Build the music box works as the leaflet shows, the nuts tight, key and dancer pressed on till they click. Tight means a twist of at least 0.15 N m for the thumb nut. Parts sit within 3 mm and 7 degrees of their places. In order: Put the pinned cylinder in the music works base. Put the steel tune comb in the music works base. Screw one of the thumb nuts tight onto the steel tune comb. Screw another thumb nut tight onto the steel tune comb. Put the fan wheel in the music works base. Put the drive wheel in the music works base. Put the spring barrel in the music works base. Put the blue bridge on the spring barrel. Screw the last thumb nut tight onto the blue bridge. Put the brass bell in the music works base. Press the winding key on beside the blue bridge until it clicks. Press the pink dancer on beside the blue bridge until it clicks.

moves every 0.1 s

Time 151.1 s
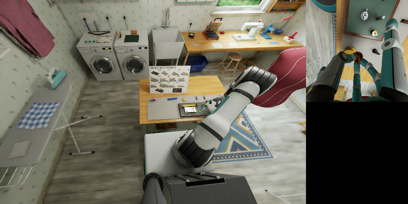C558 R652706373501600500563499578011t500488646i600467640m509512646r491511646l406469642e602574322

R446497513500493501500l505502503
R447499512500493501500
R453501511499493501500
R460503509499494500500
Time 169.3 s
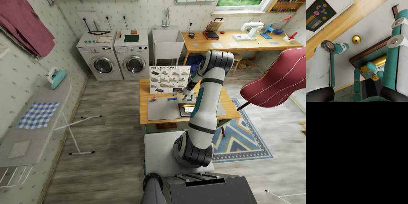C558 R581711396500600500511500401057t500456645i612464630m520527635r482525634l388463629e567568339

R477505509499499500500t500511489m498496497r502497499
R477506509499499501500t500510491m498497500r502497500
R477506510500499501500t500510494m498497500
R478507510t500508498m499499500r501500500
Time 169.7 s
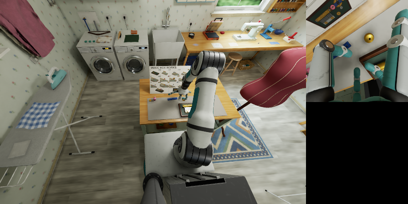C558 R571713400500600500513500401040t500469634i612464630m517523633r485521633l388463629e561570341

R478509509500499500500t500498502i499500500m498498499r502498499l501501501
R478510508500499500500t500494501i500500499m499499500r500499500l499500500
R479512509t500498499
R480514508500499500500t500505498
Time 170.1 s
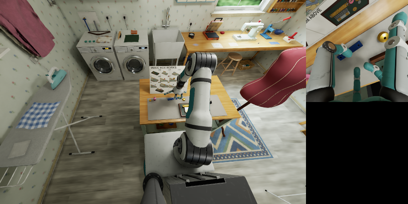C558 R561717403500600500514500401039t500468634i609465633m515521633r485520632l387463629e556574344

R486515506t500505498
R491513505t500504499m500499500
R496511503m499499499r501500499l501500501
R499507503t500503498i503499497m498497498r502498498l502501502
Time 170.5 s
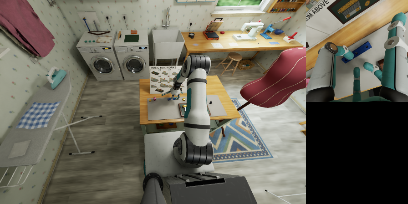C558 R556722405501600500515500401035t500473632i609465633m515520633r485520633l387463629e553578347

R500505502t500501500i504499496m500499500r501500500l501500500
Rm500500501r500501501
R501502501t500500501m501501501
hold
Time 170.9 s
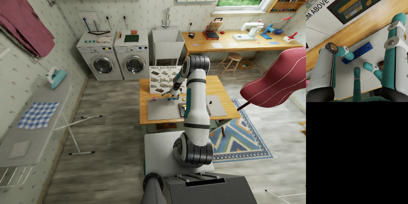C558 R556723405500600500515500401034t500475632i608465633m514520633r486520633l388463629e553579347

Rl499500500
Rl500500501
Rl500500501
hold
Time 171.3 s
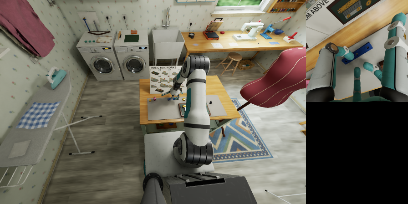C558 R556723405500600500515500401034t500475632i608465633m515520633r486520633l387463629e553579347

hold
R500501501l499500499
hold
hold
hold
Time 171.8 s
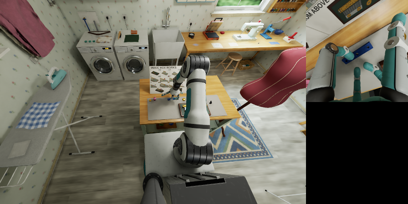C558 R555723405500600500515500401034t500475632i608465633m515520633r486520633l389464631e553579347

R501509500
R501516500
R501520500
R501520501i506498494
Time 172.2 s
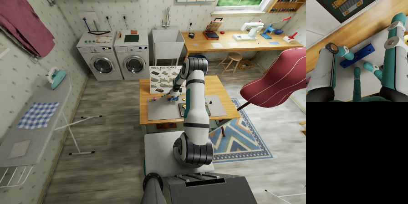C558 R555729405500600499515499401034t500475632i608465633m515520633r486520633l389464631e553582349

R501517501i504498496
R501513501
R501508501i504499496
R501505501
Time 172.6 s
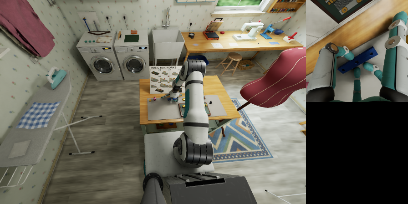C558 R555733405500600500515500401034t500475632i610464632m515520632r486520632l389464631e553586350

Rt500503500i503499497m498497500r502497500
Rt500504500m497496500r502496500
hold
Rt500504500m497496500r502496500
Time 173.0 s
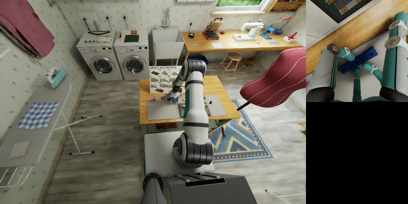C558 R555733405500600500515500401027t500478632i610464632m513517632r487518632l389464631e553586350

Rt500504501r502496501
Rm497496501r502496501
Rt500498500m499499500r503496500
Rt500502499m499498499r501498499l499499499
Rt500507495i500500499m496495496r503496496l501500501
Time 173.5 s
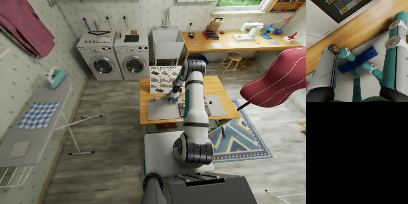C558 R555733405500600500515500401023t500479632i610464632m511515632r489515633l389464631e553586351

Rt500512493i497501502m494493494r505493494l504501504
Rt500512492i495502504m494492493r506492493l507503506
Ri495502504m494491493l507503506
Ri497501502r505491494l506502505
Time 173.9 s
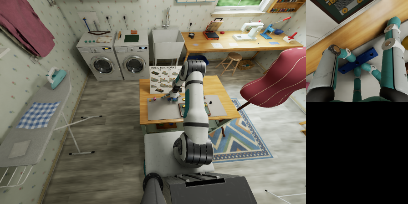C558 R555733405500600500515500401021t500481632i602467639m510516632r491516631l391465633e553586350

R501504500500499500500i499500501l506502505
Rm497490494r503490494
Ri501500499l507502505
R501503500r502490494l507503506
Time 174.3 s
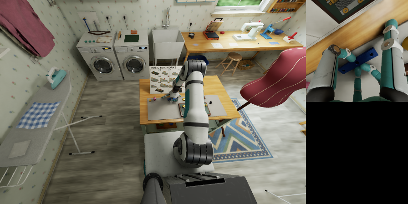C558 R555733405500600500515500401020t500481632i599468640m508516631r492516631l392465634e553586350

R501502500
R501495500
R501484500m499489494r501490494l507503505
R507473498
